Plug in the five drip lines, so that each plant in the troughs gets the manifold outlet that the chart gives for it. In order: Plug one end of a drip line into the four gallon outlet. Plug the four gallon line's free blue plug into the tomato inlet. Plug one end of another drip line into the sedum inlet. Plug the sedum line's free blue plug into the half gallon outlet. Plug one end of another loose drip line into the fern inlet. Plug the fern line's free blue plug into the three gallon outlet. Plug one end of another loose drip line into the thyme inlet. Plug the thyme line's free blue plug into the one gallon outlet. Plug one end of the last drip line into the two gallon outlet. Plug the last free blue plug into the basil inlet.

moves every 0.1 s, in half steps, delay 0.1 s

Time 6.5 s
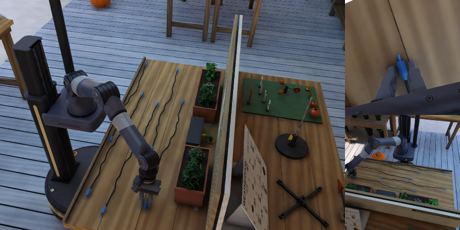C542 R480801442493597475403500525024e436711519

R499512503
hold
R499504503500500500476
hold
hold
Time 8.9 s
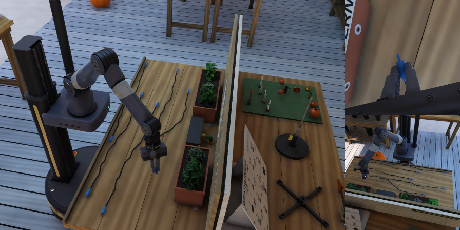C542 R490790481510597476408500461012e434683541

R518500579500462500500
R517502577502462499500
R517502577502464499500
R520502578500462500500
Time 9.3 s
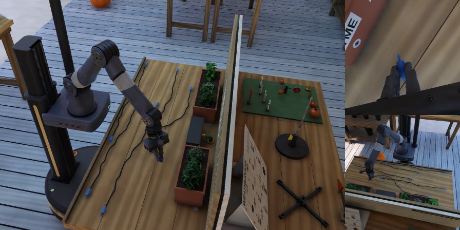C542 R494790498516597480422500438012e434678549

R522502577500462500500
R521504575501464502500
R527506573502464499500
R533508573502462499500
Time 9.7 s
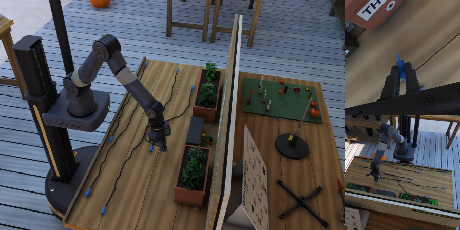C542 R499791513520597484440500420012e435676555

R541514566500462500500
R547518553500464500500
R546520534502466499500
R540518515502472499500
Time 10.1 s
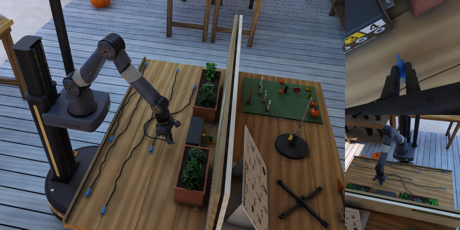C542 R508794529524597491467499405012e440678560

R524512506500484500500
R507502502
hold
hold
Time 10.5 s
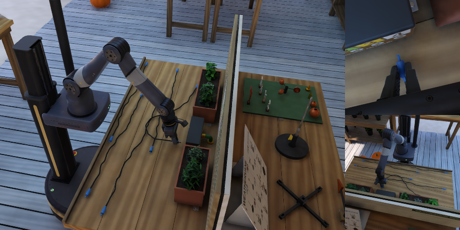C542 R514797531525597495480500402012e444682559

hold
hold
R497500499
R497500497
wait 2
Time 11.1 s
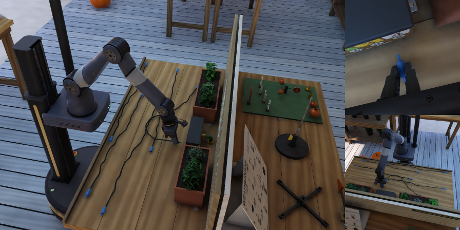C542 R514797531525597495480500402012e444682559

hold
R504496492
R512492485
R519492482
R522494486
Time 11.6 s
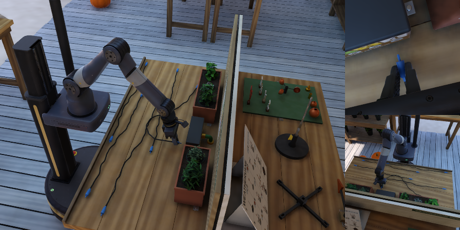C542 R515796529525597495480500402012e445682558

R520498491
R518498496499498498500
R518498498
R520498497501500496500
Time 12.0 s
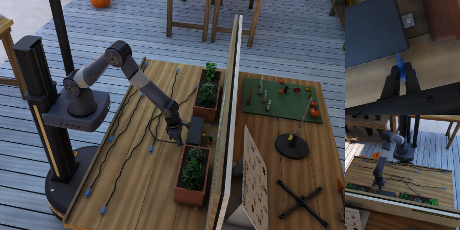C542 R520796527525597495480500402012e447685557

R521498494
R523498494498500494500
R527498492
R531498493497500492500
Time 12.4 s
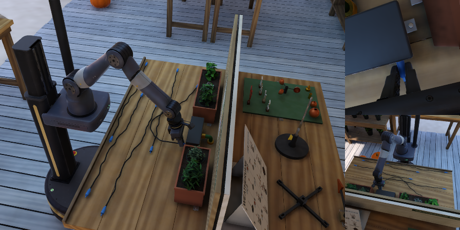C542 R522796527525597496481501402012e448687557

hold
hold
R508498497499500496500
R494498500499500498500
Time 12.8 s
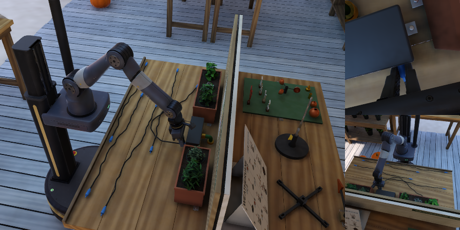C542 R523796526525597495481500402012e449687557

R492498501500500500500
hold
R494498500
hold
R494498500500500500512
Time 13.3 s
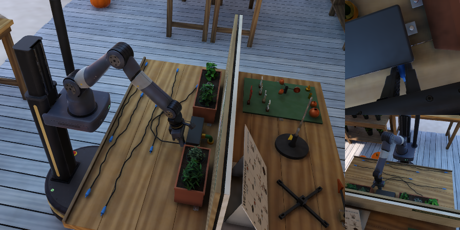C542 R523796526526596495481500402012e448686557

hold
hold
hold
hold
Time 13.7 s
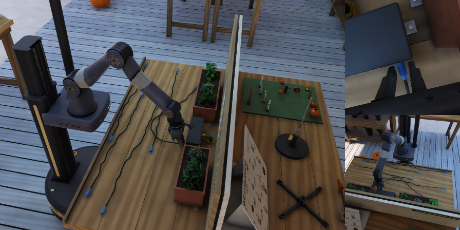C542 R522796526526597495481500402024e448686557

hold
R480482509
R461464523
R456454548500488500500
R458456573501476502500
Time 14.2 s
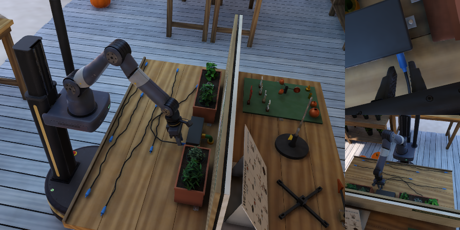C542 R518792529526596495481500402024e444682559

R474466592500468500500
R491478603500464500524
R503488609500460500500
R510496611501460502500
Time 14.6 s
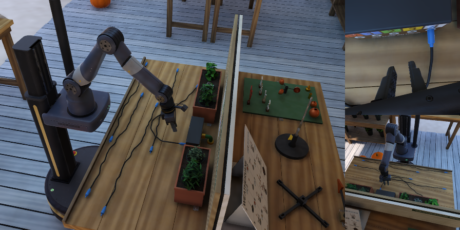C542 R513786544526596499499500400025e438673568

R514500610501460502500
R516500609502460499500
R516500609502462499500
R515502607502462499500
